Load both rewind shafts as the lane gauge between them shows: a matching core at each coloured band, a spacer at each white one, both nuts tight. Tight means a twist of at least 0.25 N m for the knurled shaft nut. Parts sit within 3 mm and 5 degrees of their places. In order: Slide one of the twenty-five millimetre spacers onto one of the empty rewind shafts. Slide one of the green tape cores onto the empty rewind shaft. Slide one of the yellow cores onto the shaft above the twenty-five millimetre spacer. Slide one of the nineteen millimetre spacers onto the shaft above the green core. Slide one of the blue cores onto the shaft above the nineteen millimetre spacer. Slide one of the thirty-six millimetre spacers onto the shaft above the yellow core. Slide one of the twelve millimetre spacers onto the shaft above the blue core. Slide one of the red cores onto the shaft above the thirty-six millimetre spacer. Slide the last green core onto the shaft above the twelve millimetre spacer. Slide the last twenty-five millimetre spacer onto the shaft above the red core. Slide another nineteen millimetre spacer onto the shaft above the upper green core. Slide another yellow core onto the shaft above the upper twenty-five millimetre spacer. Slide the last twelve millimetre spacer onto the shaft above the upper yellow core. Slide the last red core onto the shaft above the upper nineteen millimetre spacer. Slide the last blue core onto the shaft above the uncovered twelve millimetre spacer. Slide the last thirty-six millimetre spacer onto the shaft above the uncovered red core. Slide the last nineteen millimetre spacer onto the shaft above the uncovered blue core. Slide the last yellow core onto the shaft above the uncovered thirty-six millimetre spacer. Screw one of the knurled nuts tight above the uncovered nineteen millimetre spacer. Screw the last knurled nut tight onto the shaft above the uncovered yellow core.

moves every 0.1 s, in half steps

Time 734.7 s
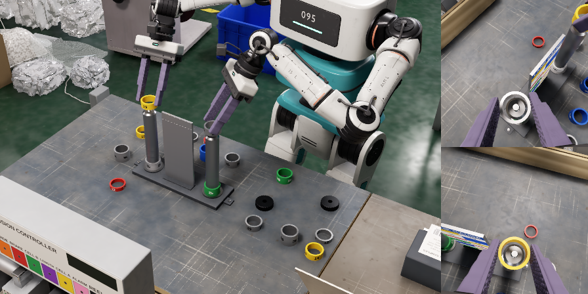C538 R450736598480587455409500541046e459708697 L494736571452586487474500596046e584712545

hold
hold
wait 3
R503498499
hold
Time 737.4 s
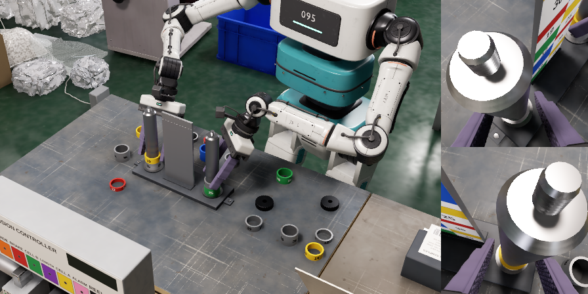C538 R450784598479586454409500541062e466724704 L494782571452587487474500596062e595733550

hold
R501500503 L502498501
R505496512 L512496504
R509492525500502500500 L527494509
R513488545497504501500 L546492524
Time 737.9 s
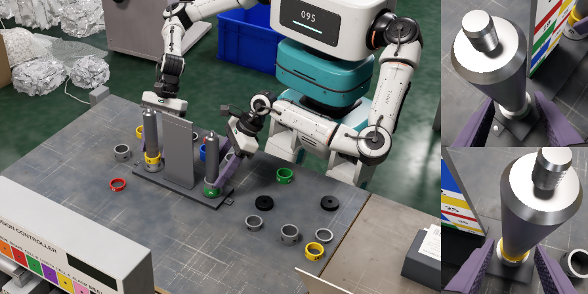C538 R452782602478586454409500542062e466723707 L498781573452587487474500596062e597733550

R512486563495506502500 L556492540499500502500
R501494568494512503500 L546496558499504506500
R481504562491516504500 L526502572498506508500
R463508546488518505500 L497500584495510513500
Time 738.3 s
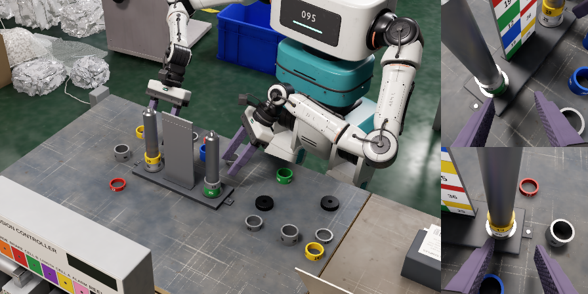C538 R450782616471582451414500551062e468717722 L506781587446583487477500597062e602736550

R448506531487520507500 L474494593495512518500
R431504507486522511500 L455500591496514521500e466532543
R417504486485524512500 L442508585499514520500e464532547
R419508474488522510500 L442514573498512517500
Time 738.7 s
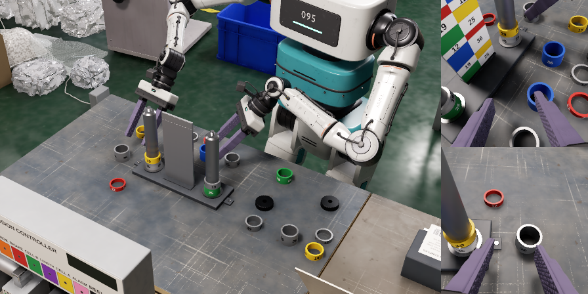C538 R434783616457574449424500565062e470718725 L496781607434574491487500599062e594743560

R429508472491516509500 L448516561498510512500
R448504478495510506500 L464514544501506507500
R469502486498506504500 L480510526500502504500
R486500493 L492504511
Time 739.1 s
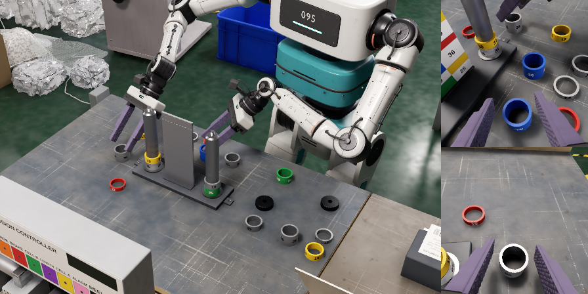C538 R424784612451571450429500570062e469723719 L489784615430571493490500600062e588746566

hold
hold
R501522503 L503524499
R501544503 L503546499
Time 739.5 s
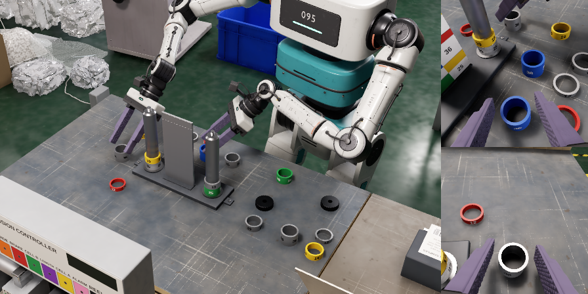C538 R424786612450571450429500570062e470724719 L489786615429571493490500600062e589746567

R501546503 L501546498
R500534500500500500495 L501534498500500500495
R500520500 L501520498
R500508500 L498508499
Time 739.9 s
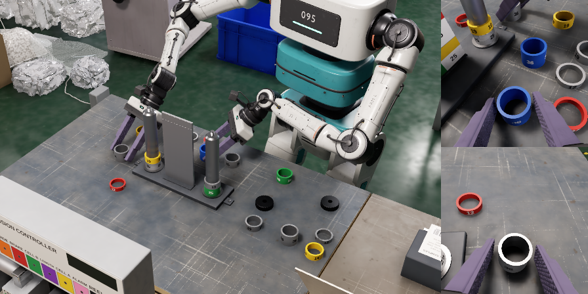C538 R424794612450571450429500570062e471727718 L489794615429571493490500600057e591748568

L500502500500500500495
hold
R500500500500500500495 L500500500500500500495
R500498500
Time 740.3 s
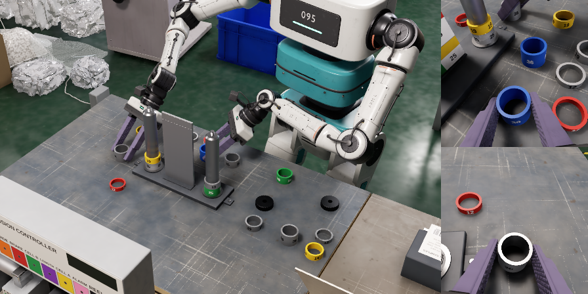C538 R424794612450571450429500570052e471727718 L489794615429571493490500600047e591748568

R501486498500500500495 L500500500500500500495
R501468498 L500498500
R497442496500500500495 L501486498500500500495
R497420494 L500466496500500500504
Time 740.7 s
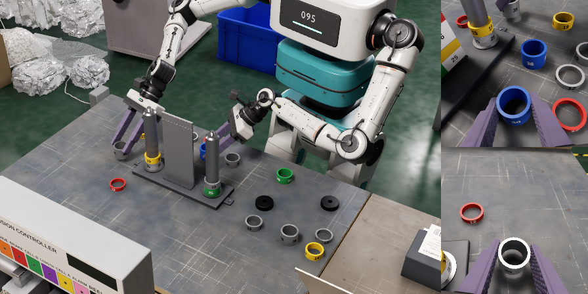C538 R424787612450571450429500570046e470724718 L489793615429570493490500600046e591748568

R497404492e488472505 L501440489
R499400493 L502416483e489476478
R502398492500498500495 L501402476e486470475
R506398492 L501400471
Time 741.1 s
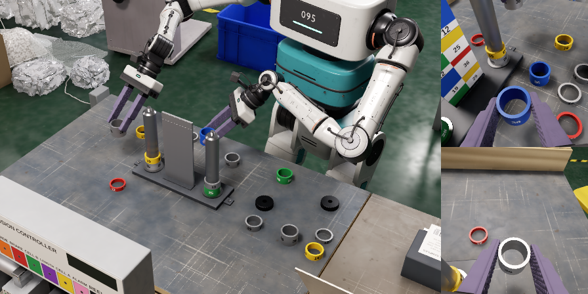C538 R424762610451571450428500570046e467717719 L489773610429571493490500600046e588743563

R514400489 L500400466
R523402487 L500402462
R535408484500500500504 L500404457
R547416479 L502406454e491456470
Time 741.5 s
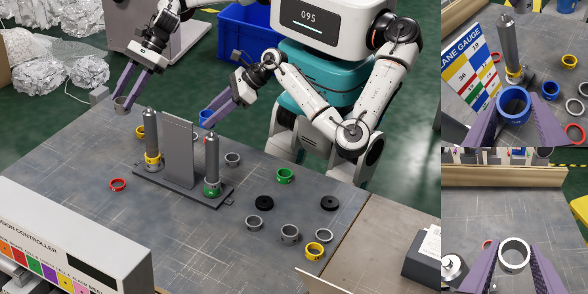C538 R430741607451571450428500570046e464712715 L489751601430571493490500600046e585732556

R559432474 L503408447e497458471
R568452468500502500500 L502414440
R567480467 L508432428
R560504471 L513454419
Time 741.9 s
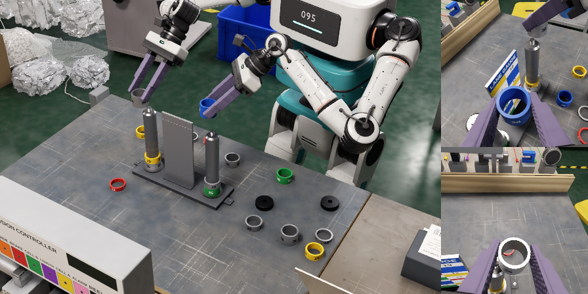C538 R445732600450571450429500570046e461713703 L491734587430571493490500600046e586723548

R543514477 L514480417
R525518486 L513504423
R510512494 L508516446
L505516469500500500500
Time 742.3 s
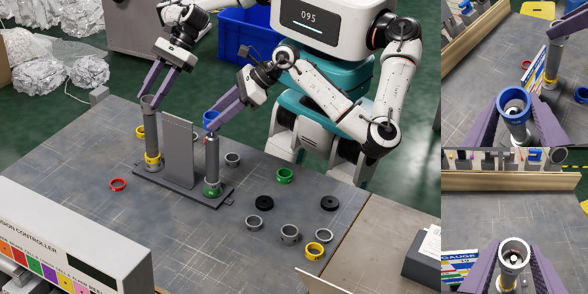C538 R450735598450571450429500570046e461715698 L493734572430571493491500600046e597721542

L502510488
hold
L500500500
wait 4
R497502501
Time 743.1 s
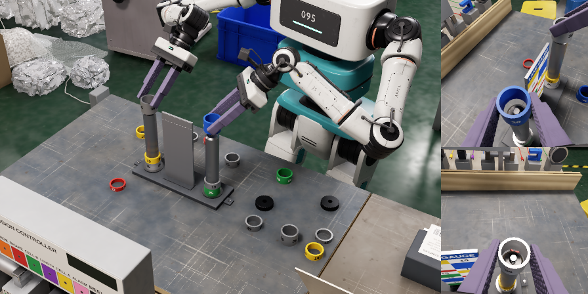C538 R450735598450571450429500570046e461715698 L494735571430571493490500600046e599721542

hold
R500500500
hold
hold
R494500495 L500514500e504514505
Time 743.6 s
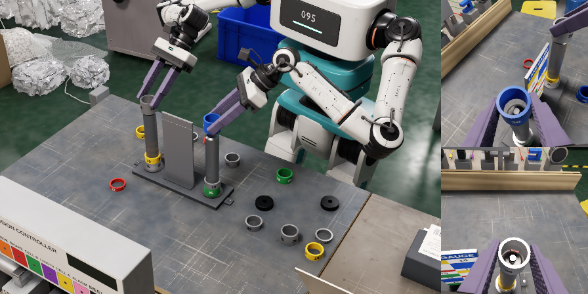C538 R449735598450571450429500570046e461715698 L494735571430571493490500600046e599721542

R489502492 L500528500
R492516494 L500532500
R497528496 L500536500
R501540503 L500550500
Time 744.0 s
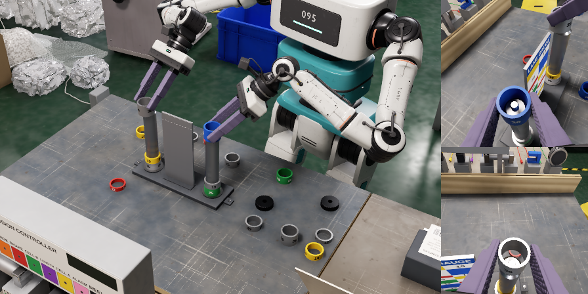C538 R447736596449569448429500570046e461716698 L494743572429570493490500600046e601725543

R501556503 L500570500
R504580505506500497504 L500584500
R501586503 L500592500
R501622503 L500600500e526542523
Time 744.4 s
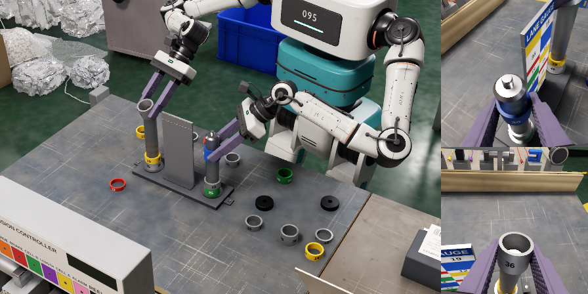C538 R448746596448567447429501570046e463719702 L494762572429570493490501600046e607733546

R499640502 L500598500
R500648504 L500582500
R499632502505498494504 L500562500501502498516
R500576500 L500528500500500500500
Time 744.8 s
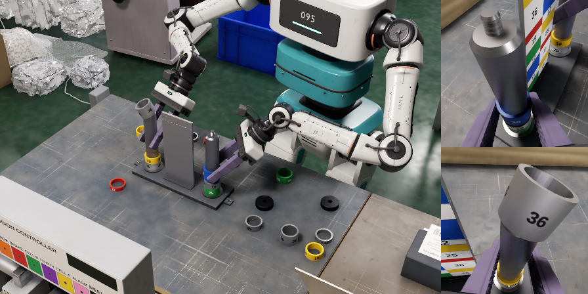C538 R447770596450571450429500570040e467727704 L493777571429570493491500600046e611739550

R502470501499500502500 L502486501
hold
hold
R499482502
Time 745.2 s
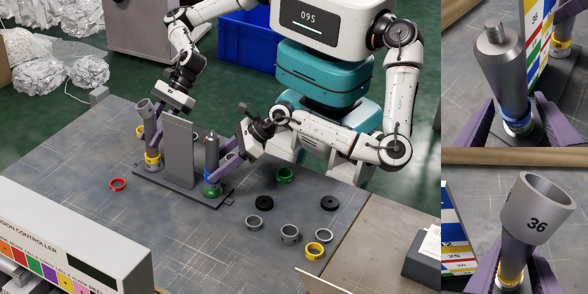C538 R448769596451571450429500570038e467726704 L494775572430571493490500600062e611739550

hold
R499484502497500501526
hold
hold
hold
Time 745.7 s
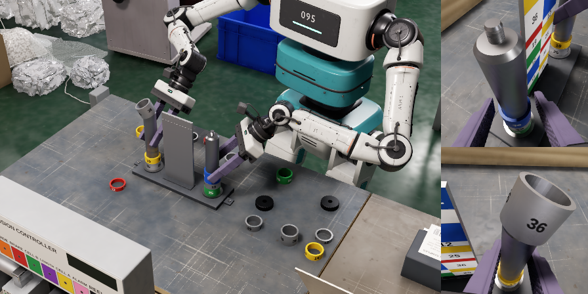C538 R448769596451571450428500570038e467726704 L494775572430571493490500600062e611739550

hold
hold
hold
R501500503500500500500
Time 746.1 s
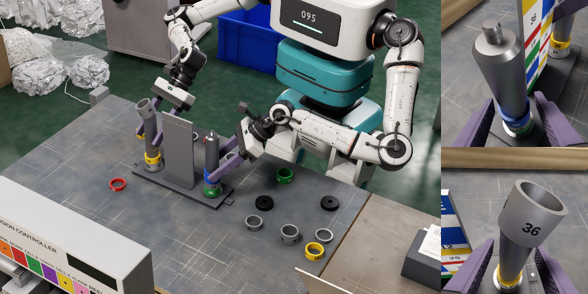C538 R448766597450570449429500570064e467726704 L494775572430571493490500600062e611739550

R500496500 L504502500
R503480499498500495500 L520502501500496500500
R504460500497500492500 L541502499501490498500
R502446501497500492500 L569506493500484496500
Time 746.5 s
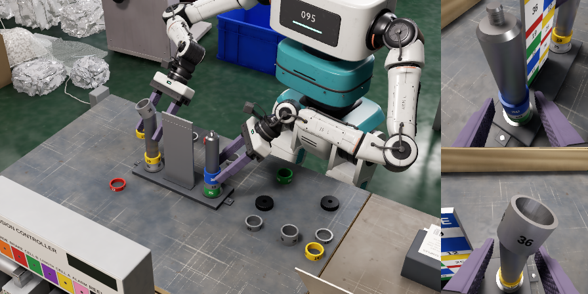C538 R448760597453572448429504570064e466724705 L500775571431571490485500599062e614739550

R500440500498498490500 L588512483501476494500
R502440501497498485500 L591520464502470492500
R501444503496500478500 L583522449503468490500e557502503
R497450505498500470500 L574516444504466488500e546500503
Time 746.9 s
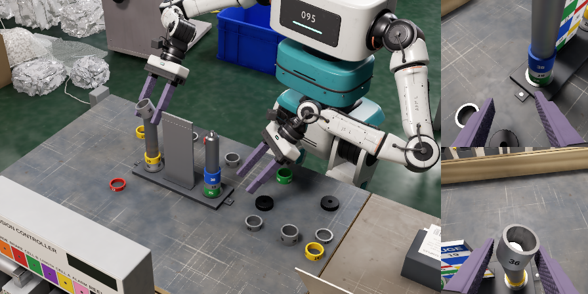C538 R448748597464576446430516569064e463718705 L520780563439576476463500593062e628740550

R497456505500498466500 L569510446506464489500
R497462505502500465500 L565508448505464491500
R497472505504502471495 L566508451505464491500
R499484502503500486500 L567508454505464491500
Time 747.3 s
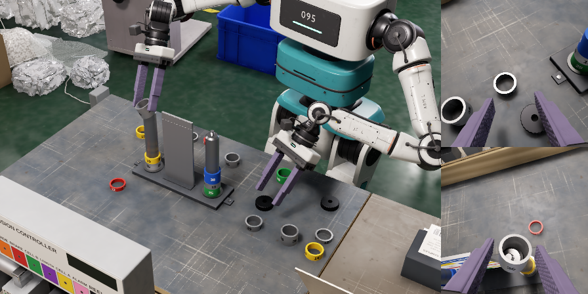C538 R447740598482583448435530570064e461713703 L535781552453581464439499579062e636738550

L569512455504464493500
R502500501500500500495 L571512454505464494500
L578514450505464494500
R500502500500500500495 L585518445505466496500
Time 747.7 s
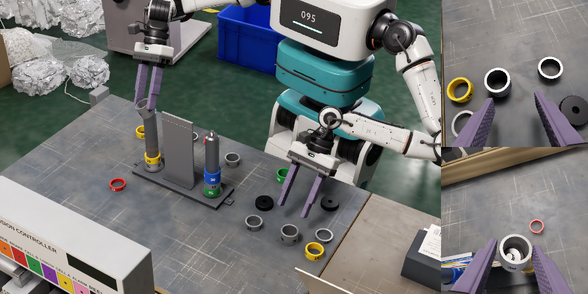C538 R447740598483583448435531570049e461712703 L552784541468584457420500559062e644735550

L587522446505468496500
R501500498500500500495 L579524451505472496500
R500498500501500503500 L564524459504480497500
R503490499500500509495 L543522473504488497500
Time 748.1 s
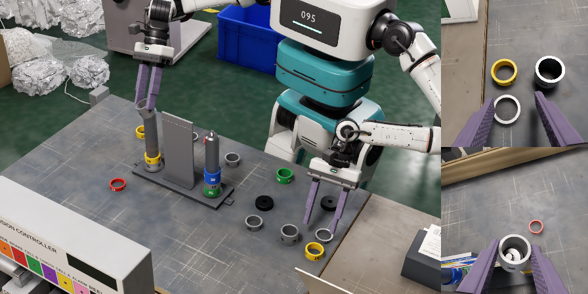C538 R447739598481583448435529570047e461712703 L568789531478586454410500544062e656727551

R504484500500500518500 L523516487503494499500
R504480500502500526495 L509508496500496500500
R504478500502500530500
R504480500501500532504
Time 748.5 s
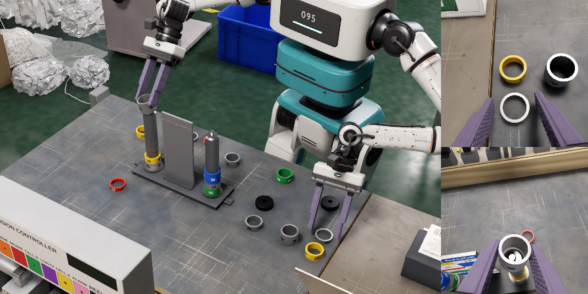C538 R449735598465578449430514570046e460711702 L570791530479586454409500541062e658726551

R504482500500500531500
R504484500500500530500
R504490502501500523500
hold
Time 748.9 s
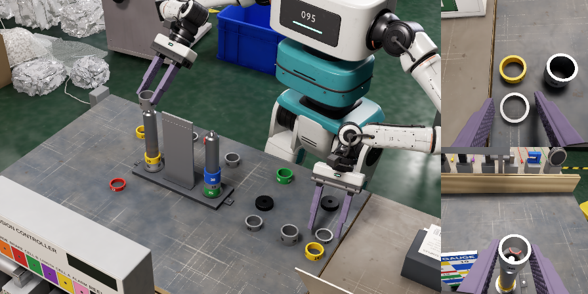C538 R449732599450570449429500570046e460711700 L570791530479586454409500541062e658726551

hold
hold
R504498497496500503500 L501514498
R505498498495500504500 L503526499500500500495
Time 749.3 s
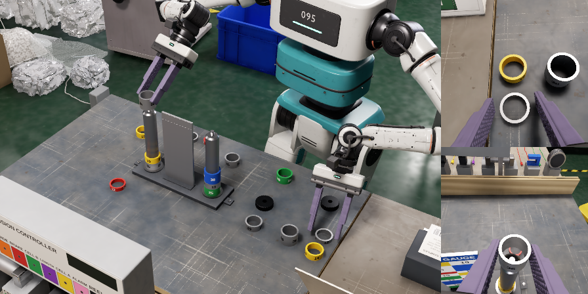C538 R450732598449569448429500570046e460712700 L570793529479586454409500541062e658726551

R504512500 L503520499
R502528501 L500508500
R500534500
R500534500499500502500
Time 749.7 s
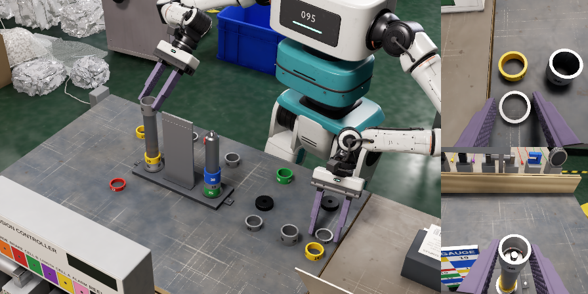C538 R450737598449568448429500570046e461714701 L570795529479586454409500541057e658727552

R500550500 L500500500500500500495
R500566500
R500580500 L500500500500500500495
R501592498
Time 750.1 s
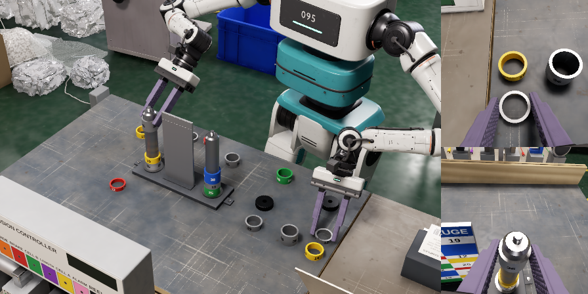C538 R450751599448568447429500570046e463719705 L570795529479586454409500541047e658727552

R501596498 L500500500500500500495
R501592498
R501576498 L500498500
R501556498500502500516 L500494500
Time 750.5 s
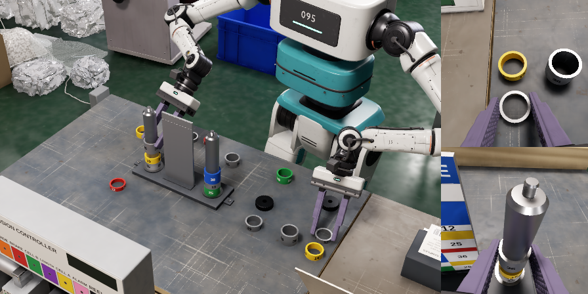C538 R450772598448567447429500570046e467725707 L570794530479586454409500541046e658727552

R501530498 L496482500500502500495
R501512498 L487470502500504500500e495502497
R501502498 L470452509500508500500
L451436517500514500500
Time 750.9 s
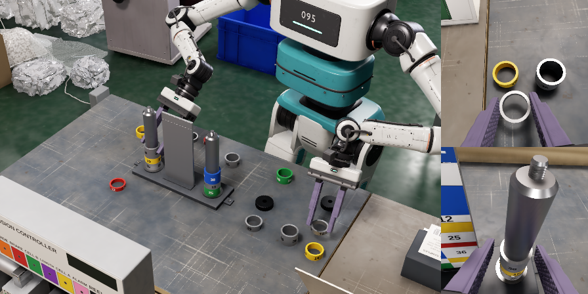C538 R450775598448567447429500570062e468727707 L565786531477586455411500546045e656727551

L433430524501518498504
R501498503 L422430529500522500500
R510496512501500498500 L420434533500526500500
R520490522504498497500 L422436536500530500500
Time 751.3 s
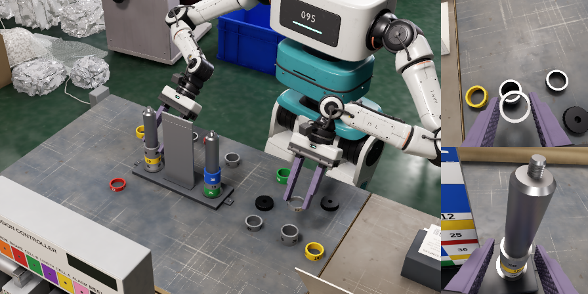C538 R452775600449568448429500570062e468727707 L548770538470587460421500561045e641731546

R532472534505498496500 L426432538500534500500
R540452544505498496500 L429430542500534500500
R534430538505498494500 L431428545499534502500
R520412526509498491500 L437426548501536503500
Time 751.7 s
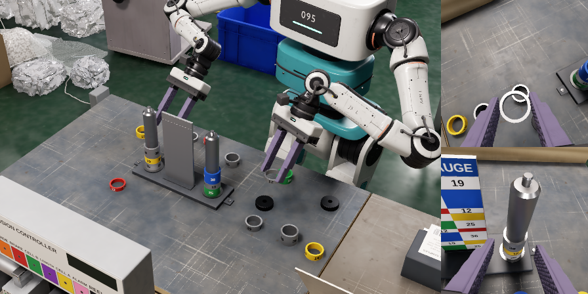C538 R459765607452571449428500569062e466721712 L534757546461586468437501578045e624729542

R503402511512498490500 L439426552502534501500
R490400497512498490500 L438428554500532500500e423454483
R480400490513498489500 L432434553500528500500e428432478
R473402486513498489500 L429442551502524501500e423440492
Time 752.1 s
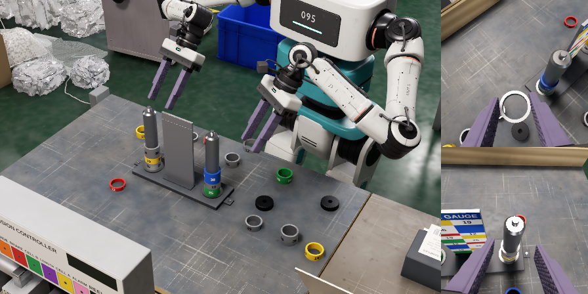C538 R457743608458579455427500568062e461712705 L520741558455587479458501591045e607718538

R465406480513498489500 L421452549502522501500
R460410477514498487500 L413466545499520502500
R452416475513496489500 L416486540499514502500
R442426472512494490500e492440446 L426504534501508503500
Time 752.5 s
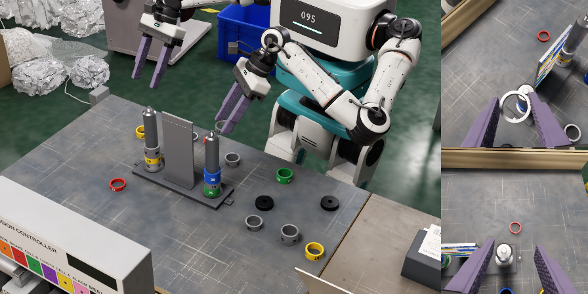C538 R447720602468588464425500566062e458702691 L500733569452587486473500596045e589711542

R436450471511494492500e496448455 L448514522
R437476469508496493500e501468460 L472516510
R440514469508496493500 L489514503
R445546467507494495500 L497506501500500500500
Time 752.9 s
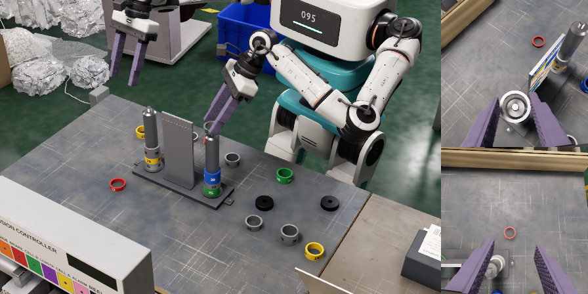C538 R433718595476592469422500562062e457694681 L494736571451586487473500596045e584712545

R454576467507494495500 L500500500
R466596471507496495500
R476606472508496497500
R484608474508496497500
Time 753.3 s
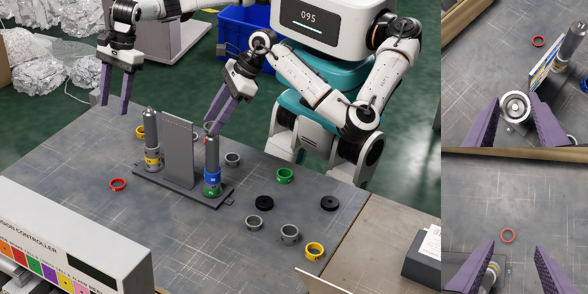C538 R427738589482595475419500559062e459699674 L494736572452587486473500596045e583711545

R487608477506496497500
R490608479505498496500
R495608479504498497500
R499606479503498499500
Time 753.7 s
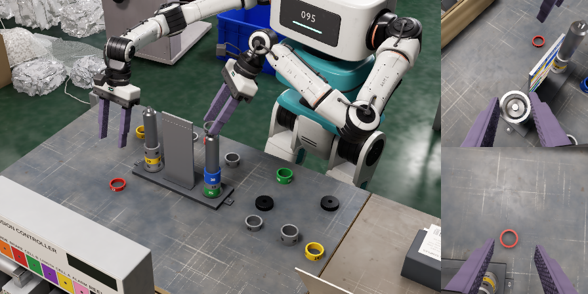C538 R425762584486597478418500557062e462707668 L494736571452587486473500596045e584711545

R500606482
R499604484
R501594485
R500582487
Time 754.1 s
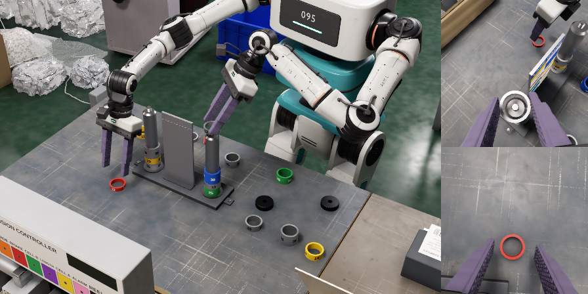C538 R426784580486597479418500557062e467716663 L494736571452587486473500596045e584711545

R499560493
R499536497
R500516500
hold
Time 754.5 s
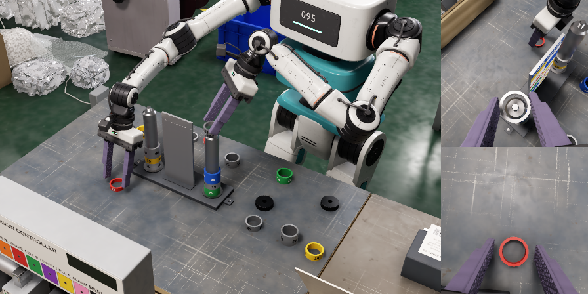C538 R426792580485597479418500557062e469719661 L494736571452587487473500596045e584711545

hold
hold
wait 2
R500514500 L500514500
R502528501500500500495 L500528500
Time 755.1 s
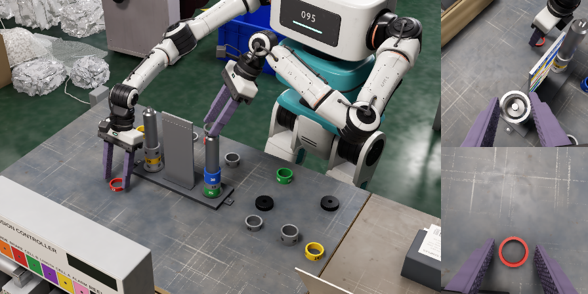C538 R426794580485597479418500557062e470719661 L494738572452587487473500596045e584712545

R502522501 L498532499
R500508500 L500534500
L500550500
L500570500
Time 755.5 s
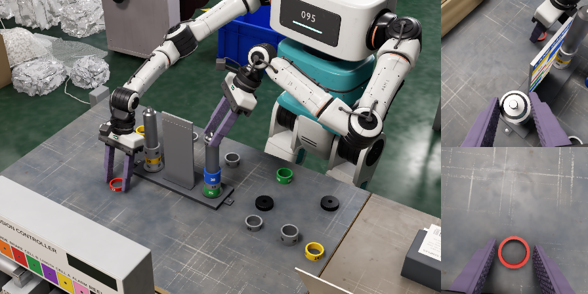C538 R426796580485597478418500557057e470720661 L494746571452587487473500596045e586717545

R501500498500500500495 L500588500
R500500500 L500594500e526550511
R500500500500500500495 L500580500
L500560500500500500517
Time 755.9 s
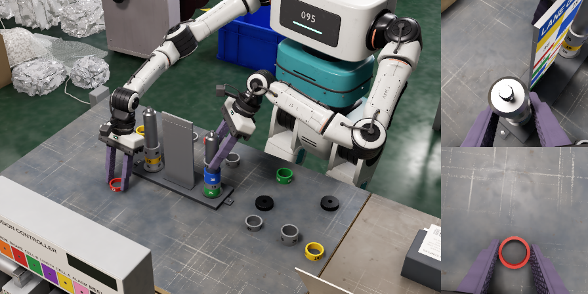C538 R426796580485597478418500557047e470721661 L494767571452587487473500596045e591726547

R500500500500500500495 L500534500
R500500500 L500514500
R500498500
R500492500
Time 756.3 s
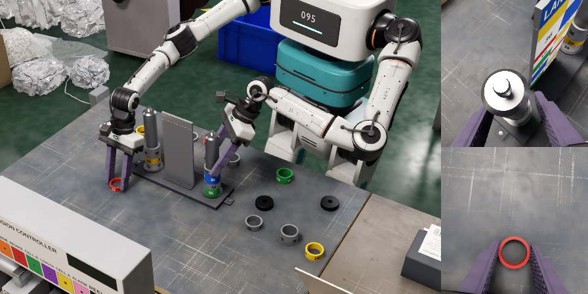C538 R426795580485597479418500557046e470721661 L494770571452587487473500596062e592728548

R499482502500500500495
R498468504 L503500499
R494444508 L512500502
R491420513500502500504e476464521 L529502509
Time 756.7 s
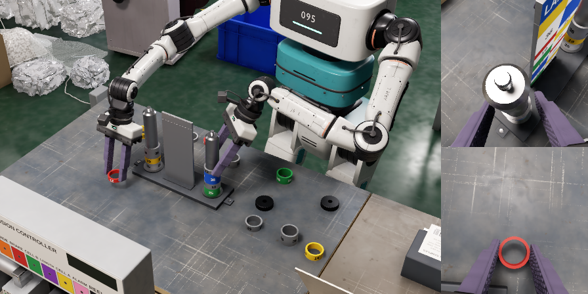C538 R425788581485596478418500557045e468718663 L495770571452587487473500596062e593728548

R488406519500504500500 L554506517502506496500
R489402521501506498500 L576512524502512492500
R496400521 L590520531502516488500
R502400522501498498500 L594526535504520484500
